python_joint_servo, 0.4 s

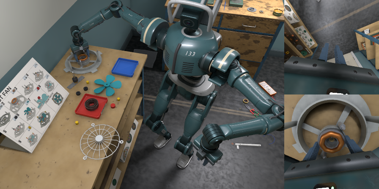R joints 49 101 -75 74 -75 68 -107, 261 -689 40, 0 0 -100, 98 -21 0, 79. L joints 86 71 -80 105 -89 97 -158, 429 365 149, 0 0 -100, 20 98 0, 20. Torso joints 412. Base. Camera 911 471 1065, -49 -45 -75, -66 75 -2
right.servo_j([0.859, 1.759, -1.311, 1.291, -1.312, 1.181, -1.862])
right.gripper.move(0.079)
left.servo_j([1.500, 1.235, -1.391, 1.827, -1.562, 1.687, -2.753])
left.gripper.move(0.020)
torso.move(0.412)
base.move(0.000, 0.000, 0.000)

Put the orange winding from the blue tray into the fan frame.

right.servo_j([0.857, 1.762, -1.315, 1.293, -1.308, 1.177, -1.864])
right.gripper.move(0.094)
